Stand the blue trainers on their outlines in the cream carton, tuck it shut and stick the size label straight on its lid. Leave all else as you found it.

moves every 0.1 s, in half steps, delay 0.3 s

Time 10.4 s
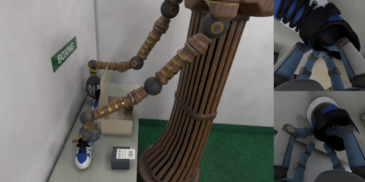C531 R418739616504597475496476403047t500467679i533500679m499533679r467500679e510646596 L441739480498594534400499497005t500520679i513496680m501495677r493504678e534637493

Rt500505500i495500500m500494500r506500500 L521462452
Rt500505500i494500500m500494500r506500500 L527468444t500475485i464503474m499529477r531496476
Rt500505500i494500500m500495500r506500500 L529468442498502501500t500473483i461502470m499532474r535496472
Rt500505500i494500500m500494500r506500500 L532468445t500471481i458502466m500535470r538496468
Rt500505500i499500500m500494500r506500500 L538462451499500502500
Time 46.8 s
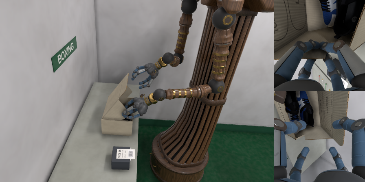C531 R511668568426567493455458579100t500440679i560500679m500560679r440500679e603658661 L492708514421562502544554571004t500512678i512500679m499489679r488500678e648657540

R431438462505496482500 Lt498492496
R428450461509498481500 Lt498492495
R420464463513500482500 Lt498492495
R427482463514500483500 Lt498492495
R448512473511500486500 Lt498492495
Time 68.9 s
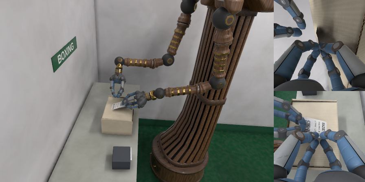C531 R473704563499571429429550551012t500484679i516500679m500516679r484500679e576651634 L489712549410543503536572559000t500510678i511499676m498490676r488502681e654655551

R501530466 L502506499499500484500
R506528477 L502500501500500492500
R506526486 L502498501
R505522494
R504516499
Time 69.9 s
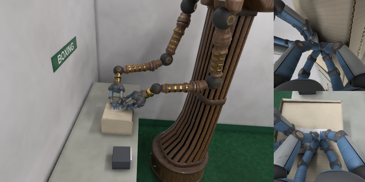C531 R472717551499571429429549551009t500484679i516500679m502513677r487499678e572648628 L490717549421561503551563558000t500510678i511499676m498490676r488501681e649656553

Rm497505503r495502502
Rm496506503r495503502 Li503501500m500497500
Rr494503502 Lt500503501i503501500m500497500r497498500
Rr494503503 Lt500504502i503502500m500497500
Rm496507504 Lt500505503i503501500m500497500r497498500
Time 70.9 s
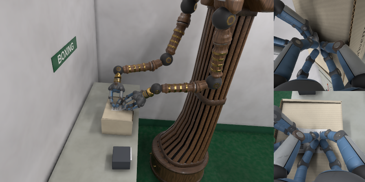C531 R472717550498571429429549551010t500484679i516500679m500514678r485499678e572648628 L490717549421561503551563558009t500513679i517500675m499484676r484501680e649656553

Rm496509504r493503503 Lt500501500i503500500m500497500r503496498
Rm496510504 Lt500501499i503500500m500497500r504496498
Lt500502500i504500501m500497500r505497498
Rr493504504 L504498501t500502500i504500501m500497500r505498498
Rm496511504 L506496500i505500501m500497500r505498498
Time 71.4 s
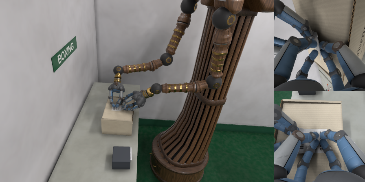C531 R472717550498571429429549551010t500484679i516500679m500514678r485500678e572648628 L490717549421561503551563558013t500512679i522500675m499480675r484499679e649656553

L508496500t500499500i505500501m500497500r503502498
Rr492504503 L509496502i505500501m500497500r502505498
Li505500502m500497500r501505499
Rm496511505 Lt500499500i505500501m500497500r500505499
R502498501 L502498501i505500502m500497500
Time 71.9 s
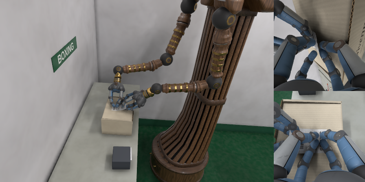C531 R472716550499571429429549550011t500484679i516500679m500515678r485500679e571648628 L491716549421561503551563558018t500514679i528500677m499476675r486498679e649656554

Li504500501m500497500
Li505500501m500497500r500499500
Rm499509504r495501502 Li503500500m501496500r500498500
Rm500508504 Lm501494502r500498500
Rr496500502 Lm501494503r500497501
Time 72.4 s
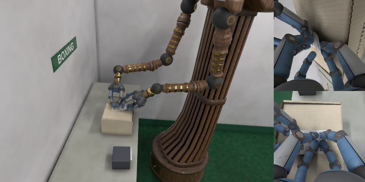C531 R472716550499571429429549551013t500484679i516500679m498517679r482502680e572648628 L491716549421561503551563558021t500513679i534500679m499472675r485503679e650656554

L508496500m500494502r502496500
Rm500507503r497499501 L521492500499500498500r502496500
Rm500507503 L529488500r501499500
Rm501507503r498499501 L532484501501500496500m501499501r499502500
R502494501 L532476501501500489500
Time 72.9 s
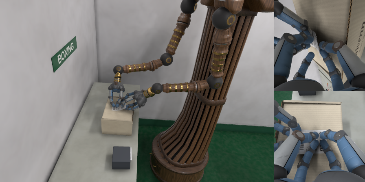C531 R472716550499571429429549551013t500484679i516500679m498517680r482502680e572648628 L492716549421562503551563558029t500512679i537500679m499464678r486498679e650656554

R502482501m501506503r499499501 L533466499499500482500
R508470500m500504501r502499499 L534458482499500482500
R520462498m500496498r503500499 L531454458500500485500
R527464498m500494497 L524456439500500492500
R525474499m500494497r502500499 L519460428499500496500
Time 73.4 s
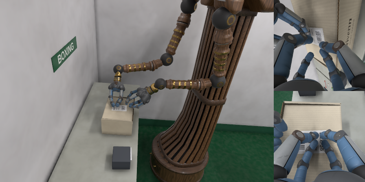C531 R472713550498571430429549551019t500484679i516500679m500523682r481500681e572648628 L501710548428569503557558558030t500512679i537500679m500462679r486499679e656655556

R516484499 L513468436
Rm500498499 L507478454
L503488474
hold
R501498502
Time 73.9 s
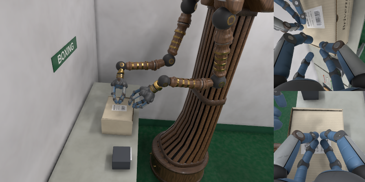C531 R477707550498571430429549551013t500484679i516500679m500517679r484500679e577650631 L507700532432573503561555558030t500512679i537500679m500462679r485500679e656655555

hold
hold
hold
R515510500500496500500
R527522498500492500500
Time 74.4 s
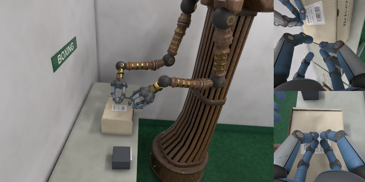C531 R476707550499571429429549551012t500484679i516500679m500516679r484500679e577650630 L507699530432573502561555558030t500512679i537500679m500462679r485500679e655655555

R531534499500492500500
R529538498498494501500
R518536499498496501500
R511530501500498500500
R513518502
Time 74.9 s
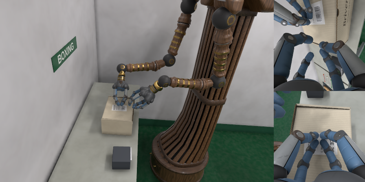C531 R481712549502571429427549547012t500484679i516500679m500516679r484500679e578651632 L507699530432573502561555558030t500512679i537500679m500462679r485500679e655655555

R521508502
R526498503
R521486502m496503502r496501502
R513474502m497503502r496501502
R507470502m499501501r499500501
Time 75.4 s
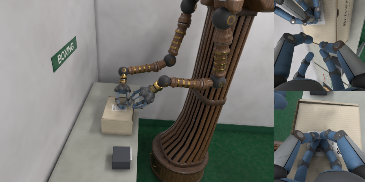C531 R486717549503571429426549546010t500484679i516500679m502513677r487499677e580652634 L506699530432573502561555558030t500512679i537500679m500462679r485500679e655655555

R502480501m501500500
Rr501500500
Rr501500499
R502498501
R502494501t500497500i502500501m500502500r498500500 L504498501t500511500i487500500m500514500r491500500
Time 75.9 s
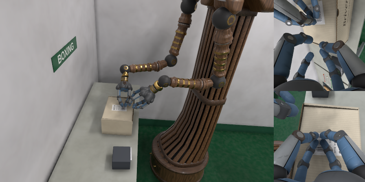C531 R488713549503571429426549546012t500485679i516500679m500516679r484500680e583653636 L507699530432573502560555558030t500512679i537500679m500462679r485500679e655655555

R502482508t500492500i508500500m500508500r492500500 L509492502t500517500i492500500m500508500r485500500
R502466514t500487500i513500500m500513500r486500500 L515484502t500519500i499500500m500501500r481500500
R500450529t500484500i517500500m500517500r483500500 L517482501t500519500i511500500m500489500r480500501
R494438545500502500500t500483500i518500500m500518500r482500500 L517482501t500517500i515500500m500485500r482500501
R487438562500504500500 L517482501
R481440570500506500500 L515484502
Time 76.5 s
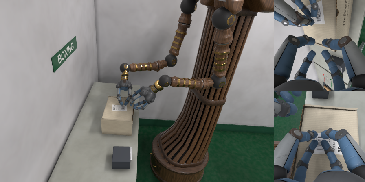C531 R488709550503571429426549546025t500477679i521500678m500522679r479500678e583653637 L508697530432573502561555558038t500527679i529500679m500470679r474500678e657654555

R481446570 L509488502
R483452563499504498500
R487464550
R491476534500502500500
R497486518
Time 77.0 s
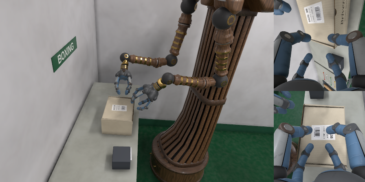C531 R484693566500571430428549549059t500460679i539500678m500539679r461500678e584655642 L512693530432573502561555558069t500544679i544500679m500456679r456500679e660654556

hold
hold
hold
L502500501
hold
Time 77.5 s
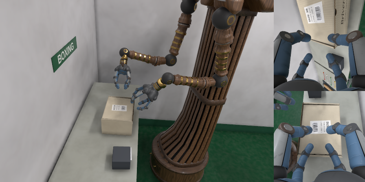C531 R482687574499571429429549550060t500460679i539500678m500540679r461500679e584655643 L512693530432573502561555558069t500544679i544500679m500455679r456500679e660654556

R502498499
L502500501
hold
hold
L502498501
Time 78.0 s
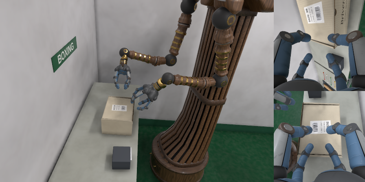C531 R482687574499571430429549550060t500460679i539500678m500540679r461500679e584655643 L512693530432573502561555558069t500544679i544500679m500455679r456500679e660654556

hold
hold
hold
hold
hold
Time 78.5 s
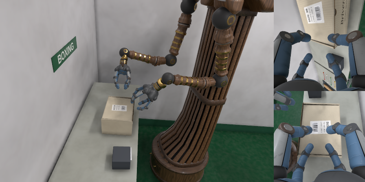C531 R482687574499571430429549550060t500460679i539500678m500540679r461500679e583654643 L512693530432573502561555558069t500544679i544500679m500455679r456500679e660653556

done
